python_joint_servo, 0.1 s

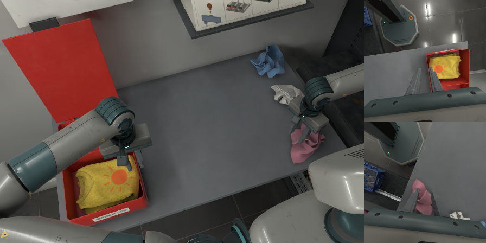R joints 95 52 -116 132 -104 72 -25, 440 -252 135, 0 0 -100, 96 28 0, 39. L joints 121 66 -115 133 -79 85 -116, 429 333 307, 0 0 -100, 0 100 0, 24. Torso joints 744. Base. Camera 2 270 1126, 54 -12 -83, -30 -95 -6
right.servo_j([1.657, 0.909, -2.032, 2.304, -1.807, 1.248, -0.433])
right.gripper.move(0.039)
left.servo_j([2.113, 1.153, -2.001, 2.327, -1.373, 1.482, -2.019])
left.gripper.move(0.024)
torso.move(0.744)
base.move(0.000, 0.000, 0.000)

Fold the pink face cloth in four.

right.servo_j([1.624, 0.925, -2.023, 2.318, -1.839, 1.255, -0.234])
